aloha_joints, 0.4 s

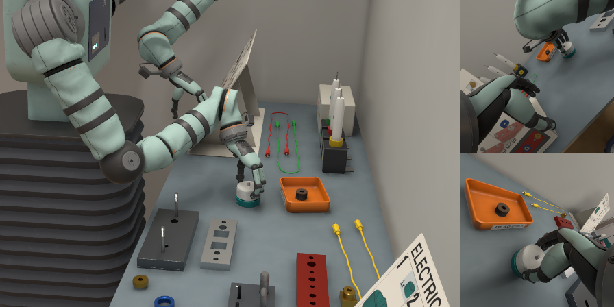R joints 30 11 -36 97 44 -145 145, 455 -134 38, 0 1 -100, 61 -79 0, 46, tips 10 9 104, 18 67 105, 3 67 105. L joints 108 29 -118 144 65 -96 172, 292 60 135, 0 0 -100, -99 14 0, 60, tips 13 -3 105, 18 -76 106, 4 -75 105. Torso joints 291. Base. Camera 466 -1408 672, -4 92 -40, 100 6 3
[1.884, 0.513, -2.061, 2.509, 1.139, -1.679, 3.006, 0.75, 0.013, -0.003, 0.105, 0.018, -0.076, 0.106, 0.004, -0.075, 0.105, 0.520, 0.200, -0.634, 1.701, 0.766, -2.525, 2.533, 0.57, 0.010, 0.009, 0.104, 0.018, 0.067, 0.105, 0.003, 0.067, 0.105, 0.291, 0.000, 0.000, 0.000]

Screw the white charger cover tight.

[1.885, 0.513, -2.060, 2.510, 1.140, -1.680, 3.007, 0.75, 0.013, -0.003, 0.105, 0.018, -0.076, 0.106, 0.004, -0.076, 0.105, 0.528, -0.143, -0.312, 1.447, 0.657, -2.871, 3.007, 0.39, 0.012, 0.022, 0.103, 0.018, 0.060, 0.104, 0.003, 0.063, 0.104, 0.291, 0.000, 0.000, 0.000]
